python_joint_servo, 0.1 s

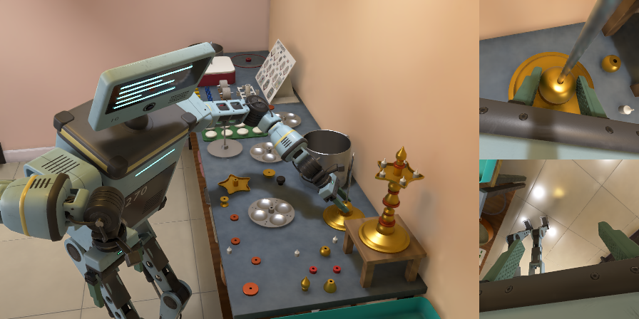R joints 16 122 20 118 124 -85 35, 373 -374 383, 0 0 -100, 0 -100 0, 110. L joints 74 74 -78 88 -148 30 64, 570 562 67, 70 19 -68, 25 -97 -1, 51. Torso joints 436. Base. Camera 988 -841 1169, -45 71 -54, 84 54 0
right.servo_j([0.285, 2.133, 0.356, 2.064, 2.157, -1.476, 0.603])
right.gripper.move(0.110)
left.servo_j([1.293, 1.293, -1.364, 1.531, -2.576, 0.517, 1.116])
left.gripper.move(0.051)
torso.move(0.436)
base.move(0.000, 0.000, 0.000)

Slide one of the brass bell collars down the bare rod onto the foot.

right.servo_j([0.286, 2.132, 0.354, 2.065, 2.156, -1.477, 0.602])
left.servo_j([1.260, 1.270, -1.355, 1.503, -2.616, 0.498, 1.148])
left.gripper.move(0.042)
